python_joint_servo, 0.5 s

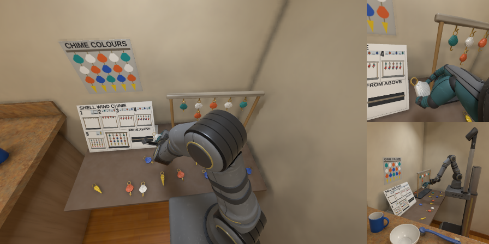R joints -37 21 3 133 59 -39 23, 458 221 214, 45 47 -76, 78 -62 8, 23, tips 13 14 105, 13 63 105, 5 36 58. Torso joints 589. Base. Head -7 49. Camera 17 150 819, 66 -8 -75, -12 -99 0
arm.servo_j([-0.645, 0.363, 0.052, 2.313, 1.028, -0.678, 0.396])
arm.gripper.move(0.023)
arm.move_thumb(0.013, 0.014, 0.105)
arm.move_index(0.013, 0.063, 0.105)
arm.move_middle(0.005, 0.036, 0.058)
torso.move(0.589)
base.move(0.000, 0.000, 0.000)
head.move(-0.118, 0.848)

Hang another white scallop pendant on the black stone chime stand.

arm.servo_j([-0.617, 0.359, 0.012, 2.106, 1.751, -0.998, 0.247])
arm.gripper.move(0.007)
arm.move_thumb(0.013, 0.019, 0.103)
arm.move_index(0.013, 0.059, 0.105)
